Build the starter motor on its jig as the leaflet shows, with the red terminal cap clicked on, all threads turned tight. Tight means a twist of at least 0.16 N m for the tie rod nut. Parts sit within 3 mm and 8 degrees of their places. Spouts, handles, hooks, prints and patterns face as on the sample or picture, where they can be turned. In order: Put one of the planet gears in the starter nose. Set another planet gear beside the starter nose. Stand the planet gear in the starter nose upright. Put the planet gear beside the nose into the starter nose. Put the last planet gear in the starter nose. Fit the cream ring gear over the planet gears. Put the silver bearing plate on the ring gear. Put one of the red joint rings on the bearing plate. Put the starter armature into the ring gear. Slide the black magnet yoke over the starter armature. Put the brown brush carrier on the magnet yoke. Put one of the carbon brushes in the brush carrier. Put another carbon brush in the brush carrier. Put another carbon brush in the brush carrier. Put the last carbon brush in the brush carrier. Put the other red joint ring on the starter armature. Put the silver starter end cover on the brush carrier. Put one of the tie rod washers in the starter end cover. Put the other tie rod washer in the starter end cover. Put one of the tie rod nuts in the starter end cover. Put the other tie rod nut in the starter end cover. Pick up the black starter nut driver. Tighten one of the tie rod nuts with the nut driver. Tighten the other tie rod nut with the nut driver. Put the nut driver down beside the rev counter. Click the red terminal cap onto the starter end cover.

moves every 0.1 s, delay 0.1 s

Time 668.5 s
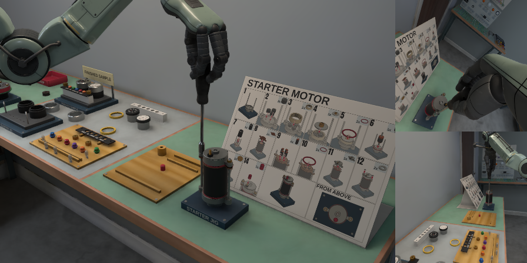C525 R501567458499600500580500440026t516541649i528582650m505590650r484564643e407560454

R494500498501456500500
R494500497501455499500
R495501497501455499500
R495500496501455500500
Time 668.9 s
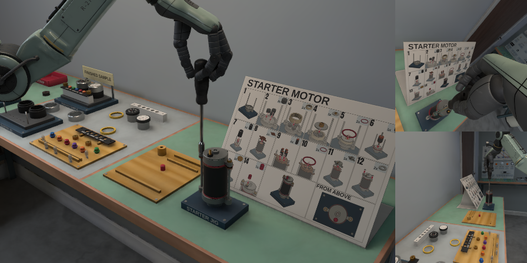C525 R499567457500600500600500495026t516541649i528582650m505590650r484564643e403564446

R496500495501455501500
R497500495501455500500
R498500494501455500500
R499500493501455501500
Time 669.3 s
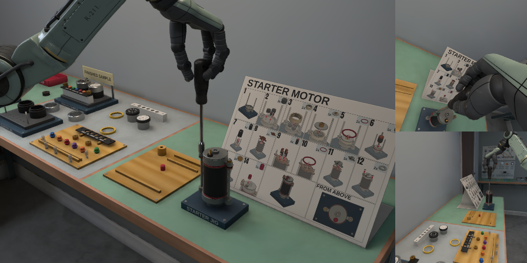C525 R497567455500600499575500566026t516541649i528582650m505590650r484564643e409561435

R500499494501459501500
R500500495501468500500
R500500497501480500500
R500499499500492501500
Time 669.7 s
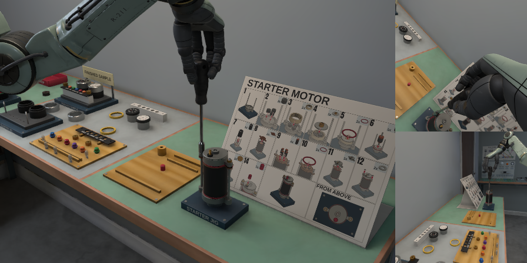C525 R497567453500600500536499593026t516541649i528582650m505590650r484564643e417554430

hold
R499500500500500500500
hold
hold
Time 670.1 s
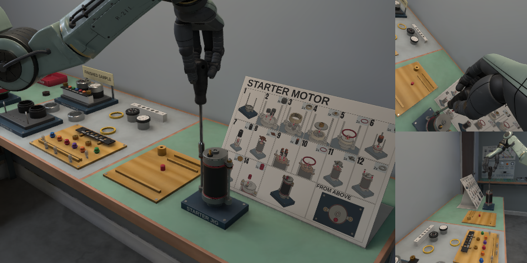C525 R497567453500600500534500594026t516541649i528582650m505590650r484564643e418553430

Rt501507499i500497500m500495499
hold
R500500501t501507499i500497500m500495499
Rt501510498i500496500
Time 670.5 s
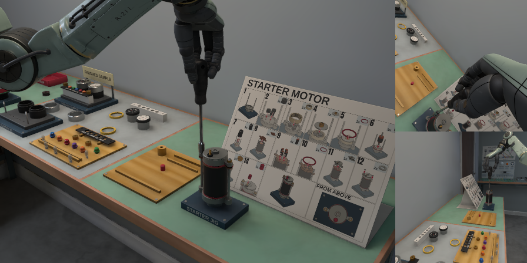C525 R497567453500600500534500594022t517544649i528580650m505589650r484564643e418553430

Rt501512497i499497500
Rt501513496i499497500m501495499
Rt501512497i499496500m501494499
hold
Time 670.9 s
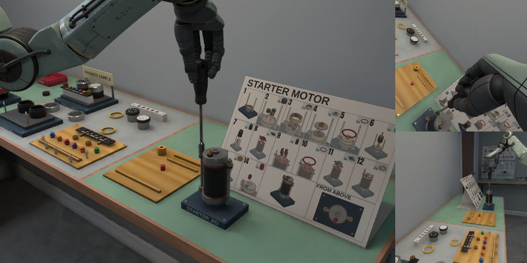C525 R497567453500600500534500594020t518546649i527580651m505590651r484564643e418553430

hold
hold
R500500501500510500500
R500500503500522500500
R499500505500532500500
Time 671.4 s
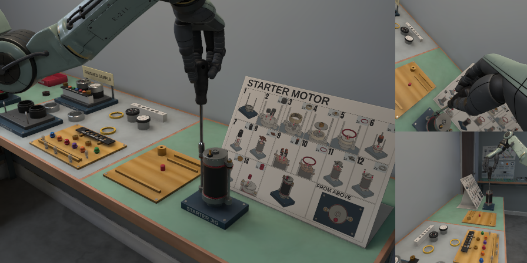C525 R497567453500600500544500590020t518546649i527580652m505590651r484564643e417554430

R499501506499540500500
R501501506499544500500
R503500506500545500500
R504500505500545500500
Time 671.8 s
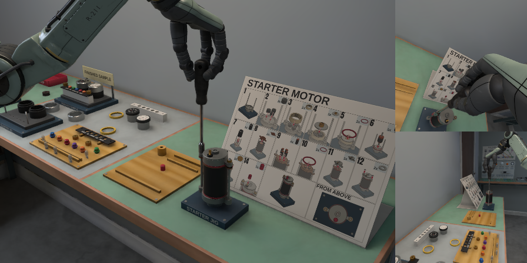C525 R497567455499600500588500548020t518546649i527580652m505590651r484564643e407562436

R504501504499545500500
R505500504499545500500
R505500504499545500500
R506501502499545500500
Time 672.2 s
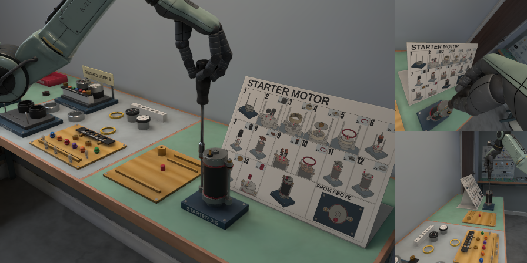C525 R499567457500600501596501473020t518546649i527580652m505590651r484564643e404564448

R507500501499545500500
R506500501499540501500
R504500500499531501500
R502500500499520501500
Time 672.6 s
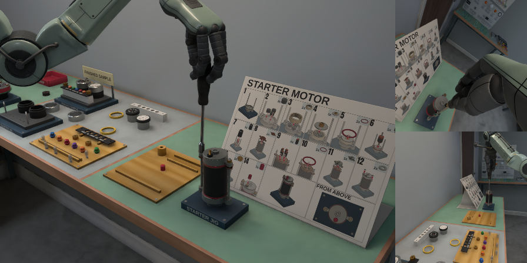C525 R502567457500600501565501424020t518546649i527580652m505590651r484564643e410558456

R501500500499509500500
hold
hold
hold
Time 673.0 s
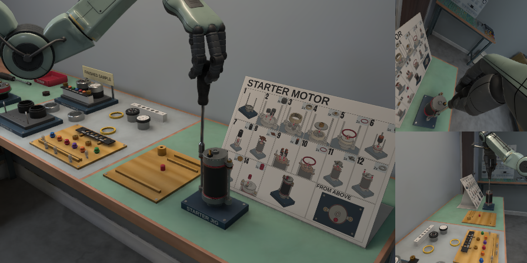C525 R502567457501600500559500419020t518546649i527580652m505590651r484564643e411556458

Rt499492501i500503500m500500499
Rt500493501m500501499
Rt500494500m500502499
Rt500494500i500503500m500501499
